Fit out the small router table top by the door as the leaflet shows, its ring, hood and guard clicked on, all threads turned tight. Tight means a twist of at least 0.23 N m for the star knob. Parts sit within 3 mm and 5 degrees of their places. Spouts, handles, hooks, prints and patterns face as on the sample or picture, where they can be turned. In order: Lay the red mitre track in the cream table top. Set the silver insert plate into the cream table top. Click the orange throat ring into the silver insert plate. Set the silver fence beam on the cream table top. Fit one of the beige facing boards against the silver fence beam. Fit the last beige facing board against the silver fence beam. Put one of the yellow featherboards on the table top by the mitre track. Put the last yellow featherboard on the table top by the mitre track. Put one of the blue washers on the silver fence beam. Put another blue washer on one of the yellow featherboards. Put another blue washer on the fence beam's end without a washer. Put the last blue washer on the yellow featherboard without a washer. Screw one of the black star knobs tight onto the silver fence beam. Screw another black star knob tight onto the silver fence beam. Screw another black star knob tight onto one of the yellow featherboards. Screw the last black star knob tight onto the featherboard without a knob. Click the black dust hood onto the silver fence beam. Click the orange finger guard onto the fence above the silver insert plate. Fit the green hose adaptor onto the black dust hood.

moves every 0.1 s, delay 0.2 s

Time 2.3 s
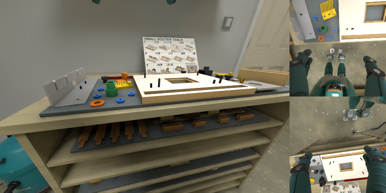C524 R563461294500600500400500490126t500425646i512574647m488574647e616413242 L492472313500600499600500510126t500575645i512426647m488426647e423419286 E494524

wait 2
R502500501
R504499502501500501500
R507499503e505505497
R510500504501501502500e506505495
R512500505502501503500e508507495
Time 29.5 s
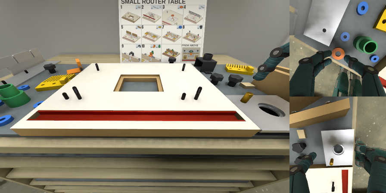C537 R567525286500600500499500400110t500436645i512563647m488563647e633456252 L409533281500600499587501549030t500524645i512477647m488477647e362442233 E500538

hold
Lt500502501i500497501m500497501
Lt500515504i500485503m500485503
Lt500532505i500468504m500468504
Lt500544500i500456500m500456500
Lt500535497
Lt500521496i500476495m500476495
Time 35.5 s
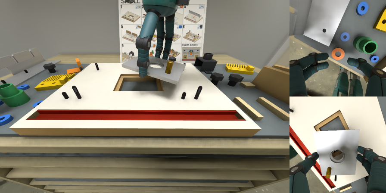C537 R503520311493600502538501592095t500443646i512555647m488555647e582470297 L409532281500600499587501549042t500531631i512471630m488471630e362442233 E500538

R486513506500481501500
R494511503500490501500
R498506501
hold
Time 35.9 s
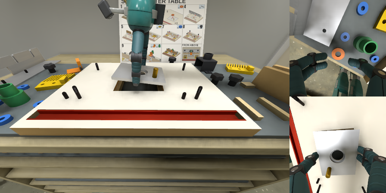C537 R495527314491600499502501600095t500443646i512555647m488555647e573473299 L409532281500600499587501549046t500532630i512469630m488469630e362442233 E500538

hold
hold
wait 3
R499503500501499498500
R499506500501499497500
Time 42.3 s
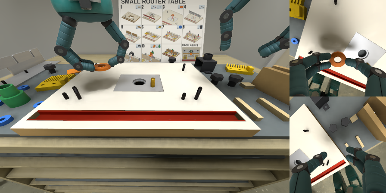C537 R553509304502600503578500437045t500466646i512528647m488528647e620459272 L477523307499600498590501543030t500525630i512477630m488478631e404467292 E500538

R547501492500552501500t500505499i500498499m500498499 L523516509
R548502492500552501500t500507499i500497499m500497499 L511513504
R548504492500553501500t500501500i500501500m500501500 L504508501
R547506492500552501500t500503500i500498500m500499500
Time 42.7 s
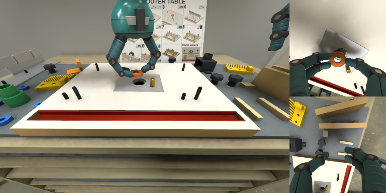C537 R574510300502600500510500400038t500470645i512525646m488525647e631451254 L494530313499600499591501541030t500525630i512477630m488478631e421471298 E500538

R546508492500551501500t500500501i500502501m500502501
R543509493500548500500
R537510494500540500500
R529512495500531500500m500501500
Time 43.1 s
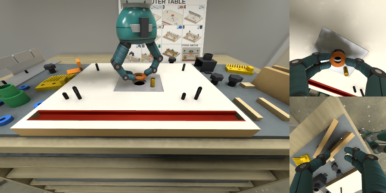C537 R595512296500600499436499423034t500473645i512524646m488524646e635441236 L495532313499600499591501541030t500525630i512477630m488478631e422473298 E500538

R518512497500520500500
R509510498500510500500
R504505500
R501502500500501500500
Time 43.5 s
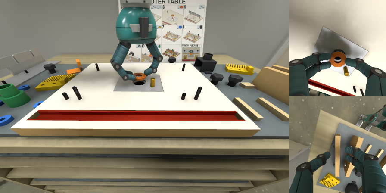C537 R608517294499600499408499461036t500473646i512525647m488526647e635436229 L495532313500600499591501541030t500525630i512477630m488478631e422473298 E500538

hold
hold
hold
L500504501500501499500
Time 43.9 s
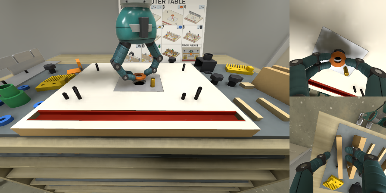C537 R609518294499600499406499465036t500473646i512526647m488526647e635436229 L495532313500600499591501541030t500525630i512477630m488478631e422473298 E500538

L500507501
L500508500500500499500
L501507500501500499500
L500506500
L500504500t500497499
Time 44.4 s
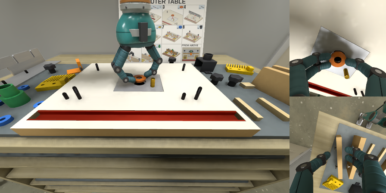C537 R609518294499600499406499465036t500473646i512526647m488526647e635436229 L495534314501600499591499541030t500525630i512477630m488478631e422474298 E500538

L500502500t500499500i500501500m500501500
Lt500501500i500499500m500499500
Lt500502500i500497500m500497500
Lt500504500i500496500m500496500
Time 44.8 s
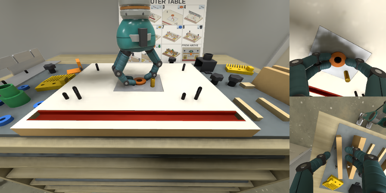C537 R609518294499600499406499465036t500473646i512526647m488526647e635436229 L495536314501600500591499540030t500525630i512478630m488478631e421475298 E500538

Lt500505500i500495500m500494501
Lt500505499i500495500m500493500
Lm500493500
Lt500501499
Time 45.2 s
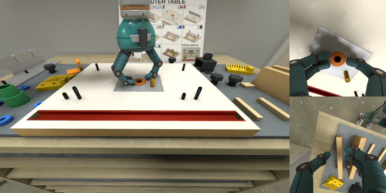C537 R609518294499600499406499465036t500473646i512526647m488526647e635436229 L495536314501600500591499540036t500528630i512474630m488475630e421475298 E500538

hold
hold
hold
L501497500t500499501i500499501m500499501
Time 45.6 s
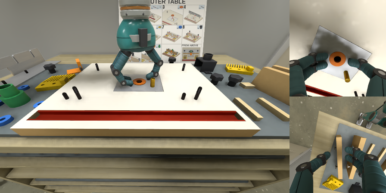C537 R609518294499600499406499465036t500473646i512526647m488526647e635436229 L495536314501600500591499540044t500531629i512471630m488469630e421475298 E500538

L501493500499500500500t500494501i500503501m500502501
Lt500486500i500512500m500511500
L500498501t500488500m500512500
Lt500491500i500513500m500512500
L500500500t500495500i500505500m500512500
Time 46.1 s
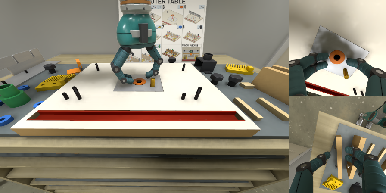C537 R609518294499600499406499465036t500473646i512526647m488526647e635436229 L495534314501600499591499540036t500526630i512474631m488471631e422474298 E500538

Lt500496500i500505500m500505500
Lt500496500i500504500m500505500
Lt500503499i500504499m500502499
Lt500497496i500508497m500508497
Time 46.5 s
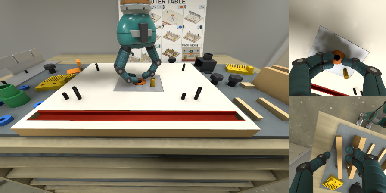C537 R609518294499600499406499465036t500473646i512526647m488526647e635436229 L495534314501600499591499540014t500516630i512484631m488485631e422474298 E500538

Lt500500499i500501499m500502499
Lt500493497i500504498m500504498
Lt500499502i500497502m500498502
Lt500499500i500501500m500501500
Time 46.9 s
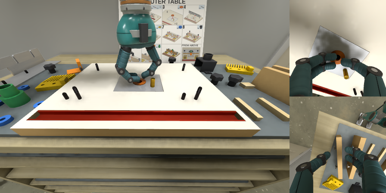C537 R609518294499600499406499465036t500473646i512526647m488526647e635436229 L495534314501600499591499540007t500514628i512491629m488490629e422474298 E500538

L500503500t500502502i500497501m500498501
L500506500t500501501i500498501
L500508500i500498501
L500509500
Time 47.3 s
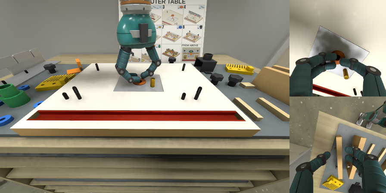C537 R609518294499600499406499465036t500473646i512526647m488526647e635436229 L495535314501600499591499540006t500513628i512490630m488489630e422474298 E500538

L500510500m500500501
L500513500500500501500m500500501
L500514500m500500502
L500514500t500499500m500500501
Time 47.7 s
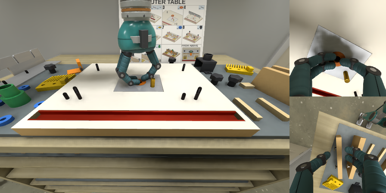C539 R607521297499600499407499462036t500473646i512526647m488526647e635439232 L494540314501600500590499543008t500513628i512488629m488488629e421478296 E500538

L500515500499500500500t500497500i500501501m500501501
Lt500495499i500503500m500503500
L499516500t500493498i500505500m500505500
Lt500494498i500506500m500506500
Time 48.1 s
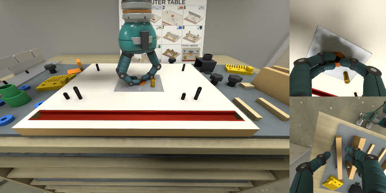C539 R607522297499600499407499462036t500473646i512526647m488526647e635439233 L494540314501600500591499542008t500513627i512488628m488488628e421479296 E500538

L501515501i500504501m500504501
L502514501t500499501
Lt500502502i500500503m500500503
Lt500504503i500499504m500499504
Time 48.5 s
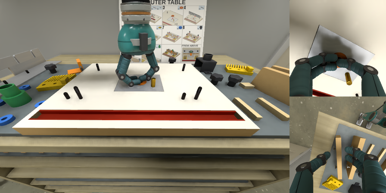C539 R607521297499600499407499462036t500473646i512526647m488526647e636439233 L493541314500600500591500543000t500506624i512492625m488492625e421479296 E500538

L502512501t500505504i500497505m500497505
L502507501t500506504
L502500501t500506505
L501489500t500506504i500497505m500497505
L500478500m500497503e499484502
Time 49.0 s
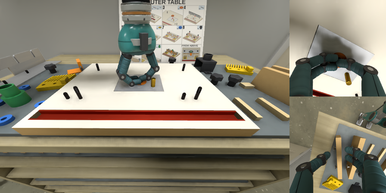C539 R608521297499600499407499462036t500473646i512526647m488526647e635439233 L493540314501600500591500542000t500506625i512492625m488492625e421479296 E500538

L500476500t500503502i500498502m500498502
L500483499t500502501i500498501m500498501
L500492500
hold
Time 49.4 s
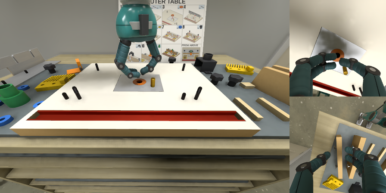C537 R609518294499600499406499465036t500473646i512526647m488526647e635436229 L495530314501600500592499540005t500512629i512489630m488489630e422471298 E500538

L500500500
hold
hold
hold
Lt500502502i500498502m500498502
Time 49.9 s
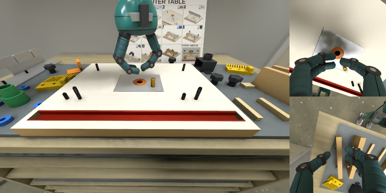C537 R609518294499600499406499465036t500473646i512526647m488526647e635436229 L495528314501600500592499540008t500513629i512488631m488488631e422470298 E500538

Lt500515512i500485512m500485512
Lt500537519i500462518m500462518
Lt500550515i500448514m500448514
Lt500544506i500452505m500452505
Lt500528499
Lt500516497i500486497m500486497
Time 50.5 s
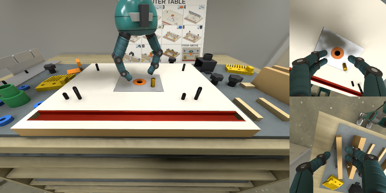C537 R609518294499600499406499465036t500473646i512526647m488526647e635436229 L495528314501600500592499540070t500544648i512457648m488457648e422470298 E500538

Lm500495499
hold
Li500499500
L499498500
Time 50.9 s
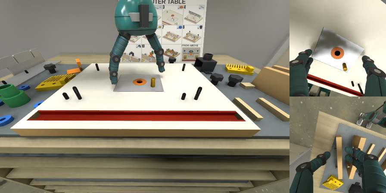C537 R609518294499600499406499465036t500473646i512526647m488526647e635436229 L495528314501600500592499540126t500573646i512427647m488427647e422470298 E500538

L496493500
L487487502500501499500
L474484503501502498500
L461483504501503497500t500491500i500508500m500508500
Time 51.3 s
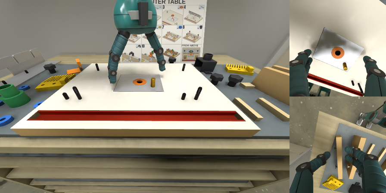C537 R609518294499600499406499465036t500473646i512526647m488526647e635436229 L494527314501600499592499540126t500575645i512426647m488426647e421469298 E500538

L450483506502504495500t500488500i500512500m500512500
L443485507502504495500t500489500i500511500
L440487507502504495500t500491499i500510499m500510499
L439489507501505495500t500493500i500511500m500510500
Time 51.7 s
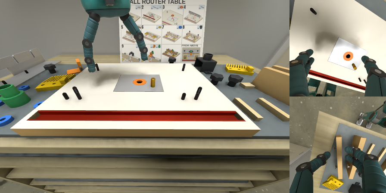C537 R609518294499600499406499465036t500473646i512526647m488526647e635436229 L479519316506600502593494536118t500568646i512433647m488433647e404465293 E500538

L439490507501505495500t500494500i500511500m500511500
L440491507502505495500t500494500i500512500m500512500
L439492507502505495500t500494500i500511500m500511500
L439493507501504495500t500493500i500511500m500511500
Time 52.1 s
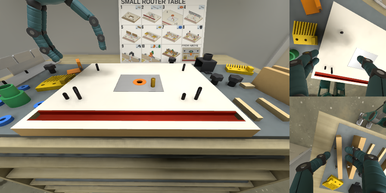C537 R609518294499600499406499465036t500473646i512526647m488526647e635436229 L453514319514599503594485530096t500558646i512446647m488445647e382461277 E500538

L439493507501504494500t500492500i500512500m500512500
L439494508501505494500t500492500i500512500m500512500e483485467
L439495508501505495500t500491500i500512500m500512500
L438496507501505495500t500491500i500512500m500512500
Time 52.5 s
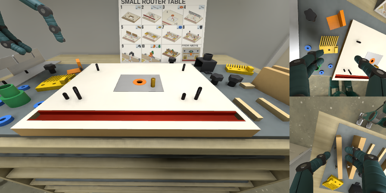C537 R609518294499600499406499465036t500473646i512526647m488526647e635436229 L427511322523597504594477523075t500551646i512459647m488458647e369456259 E500538

L438498506501505495500t500491500i500512500m500512500
L440498507502505495500t500489500i500512500m500513500
L443500507501505495500t500488500i500511500m500511500
L451502506501504496500t500488500i500506500m500506500
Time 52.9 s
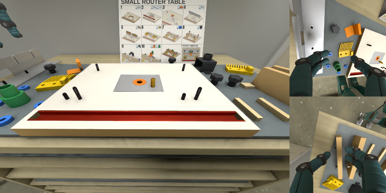C537 R609519294499600499406499465036t500473646i512526647m488526647e635436229 L400509325532595504593468516051t500540646i512472647m488472647e365452250 E500538

L462505505500503497500t500487500i500504500m500504500
L476511503500502498500t500493500
L489521502t500492498i500508498m500508498
L497524501t500496500i500501500m500501500
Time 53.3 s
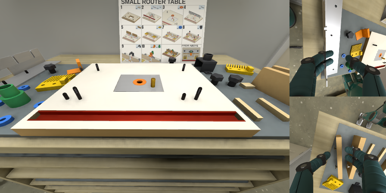C537 R609519294499600499406499465036t500473646i512526647m488526647e635436229 L379509327539592503592461510028t500527646i512482647m488482647e366455252 E500538

L500519500t500493498i500504498m500504498
L501511500t500487496i500507497m500507497
L501505500t500499500i500498500m500498500
L500502500
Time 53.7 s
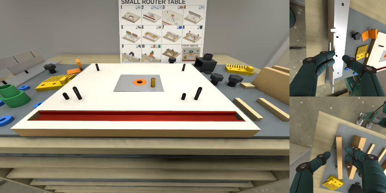C537 R609519294499600499406499465036t500473646i512526647m488526647e635436229 L376518328540592503591460510017t500519645i512485646m488485646e366459253 E500538

Li500494502m500494502
hold
hold
L500504500
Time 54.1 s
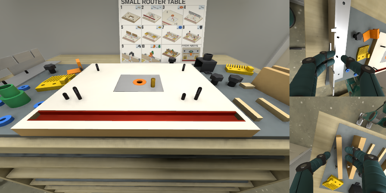C537 R609519294499600499406499465036t500473646i512526647m488526647e635436229 L376519328539592503591461510015t500517645i512485646m488485646e366460253 E500538

L501509501
L501514501
L500516500
L500513500
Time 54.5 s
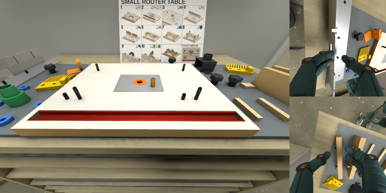C537 R609519294499600499406499465036t500473646i512526647m488526647e635436229 L376522328539592503591461510017t500518645i512483646m488483646e366460253 E500538

L500509500501500501500
L500505500
L500502500500500500500
L500500500
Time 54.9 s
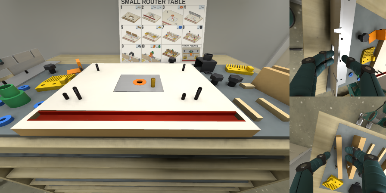C537 R609519294499600499406499465036t500473646i512526647m488526647e635436229 L376527328539592503592461509017t500518645i512483646m488483646e366463253 E500538

Lt500497500i500503500m500504500
Lt500496500i500504500
Li500504500m500505500
Lt500496500i500504500m500505500
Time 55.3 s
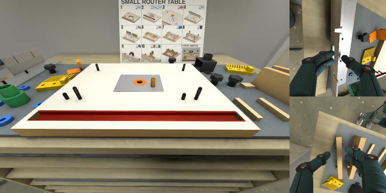C537 R609519294499600499406499465036t500473646i512526647m488526647e635436229 L376527328539592503592461509015t500517645i512484646m488485646e366463253 E500538

Lt500496500i500504500m500505500
Lt500496500i500504500m500505500
Lt500496500i500505500m500499500
Lt500501500i500501500m500501499
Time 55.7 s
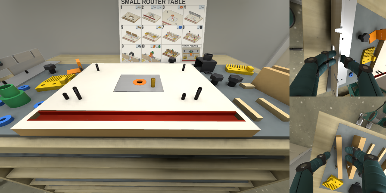C537 R609519294499600499406499465036t500473646i512526647m488526647e635436229 L376527328539592503592461509006t500512645i512489647m488489647e366463253 E500538

Lt500489495i500508496m500510496
Lt500478488i500517491m500519491
Lt500471482i500523488m500524488
hold
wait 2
